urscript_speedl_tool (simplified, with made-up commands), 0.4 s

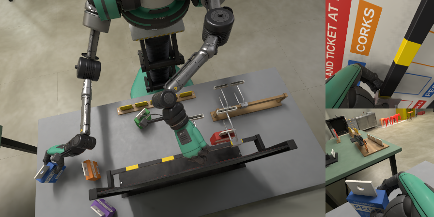R -481 785 64, -38 65 -66, -87 0 50, 22, tips 15 26 125, 23 63 125, 7 64 125, -10 41 61, -21 39 55. L 105 603 97, 59 81 -9, -13 20 97, 16, tips 14 -26 125, 24 -57 126, 6 -58 126, -10 -43 56, -22 -41 51. Base. Camera 1605, -3 92 39, 100 3 0

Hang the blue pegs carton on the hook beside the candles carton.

right: speedl(in_tool([-0.068, 0.053, -0.124, 0.47, -0.01, -0.38]), a=5)
right: rq_move(234)
right: set_thumb([0.000, 0.000, 0.000])
right: set_index([0.000, 0.000, 0.000])
right: set_middle([0.000, 0.000, 0.000])
right: set_ring([0.000, 0.002, -0.005])
right: set_little([0.000, 0.001, -0.002])
left: speedl(in_tool([-0.002, 0.003, -0.016, 0.00, 0.00, 0.00]), a=5)
left: rq_move(189)
left: set_thumb([0.001, 0.016, 0.001])
left: set_index([0.000, -0.022, 0.001])
left: set_middle([0.000, -0.022, 0.001])
left: set_ring([0.000, 0.000, 0.003])
left: set_little([0.000, 0.000, 0.000])
set_base([0.000, 0.000, 0.000])
